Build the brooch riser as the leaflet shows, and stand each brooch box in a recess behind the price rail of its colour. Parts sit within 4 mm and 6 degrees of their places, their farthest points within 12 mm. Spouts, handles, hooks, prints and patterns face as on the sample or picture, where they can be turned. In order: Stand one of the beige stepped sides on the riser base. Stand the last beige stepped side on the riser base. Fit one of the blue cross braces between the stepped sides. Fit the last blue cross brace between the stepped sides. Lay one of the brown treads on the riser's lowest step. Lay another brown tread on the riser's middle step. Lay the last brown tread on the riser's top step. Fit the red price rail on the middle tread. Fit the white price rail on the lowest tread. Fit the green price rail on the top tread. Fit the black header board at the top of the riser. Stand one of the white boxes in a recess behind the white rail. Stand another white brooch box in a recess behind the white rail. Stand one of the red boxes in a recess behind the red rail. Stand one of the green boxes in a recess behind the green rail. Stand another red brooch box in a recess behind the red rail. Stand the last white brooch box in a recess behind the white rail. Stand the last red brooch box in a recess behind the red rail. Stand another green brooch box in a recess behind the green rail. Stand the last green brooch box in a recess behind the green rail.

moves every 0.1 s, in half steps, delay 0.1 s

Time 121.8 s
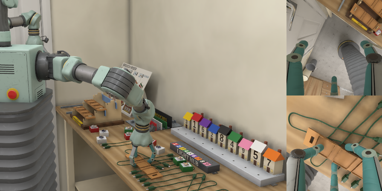C514 R492663621494598519544520412062t500461646i535519646m467519646e474566556 L345582768500600500600500496142t500582647i571459647m429459647e302532713

Rt500503500i496498499m503498500
Rt500503500m503498500
Ri496498500
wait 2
R498496499
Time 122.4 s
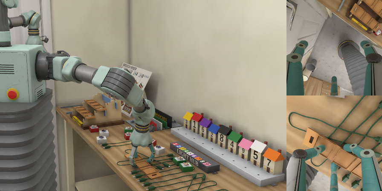C514 R491663621493598519544520412057t500465646i532517646m467518646e474566556 L345582768500600500600500496142t500582647i571459647m429459647e302532713

R496490498
R496482503m504499499
R490470515
R484460535500502500500
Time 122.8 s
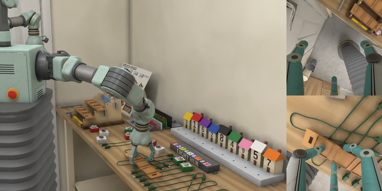C514 R491662622493598519544520412057t500465646i532517646m467518646e473565556 L345582768500600500600500496142t500582647i571459647m429459647e302532713

R471454564
R462452591500504500500e547500549
R453452611497504501500e561510565
R448454622497504501500e569518583
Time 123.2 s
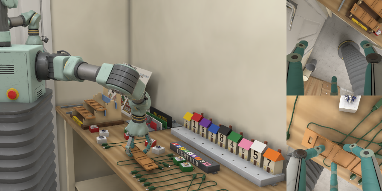C514 R487655633493598519542520412057t500465646i532517646m468517646e477563559 L345582768500600500600500496142t500582647i571459647m429459647e302532713

R448454626497504501500e573522601
R445454627e573522619
R447454628500504500500
R445456627500504500500
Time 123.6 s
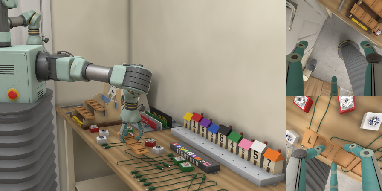C514 R478648654493598517540518410057t500465646i532517647m468517646e489566575 L345581768500600500600500496142t500582647i571459647m429459647e302532713

R446456630500506500500
R444456629
R444454629499504502500
R445454627497504501500
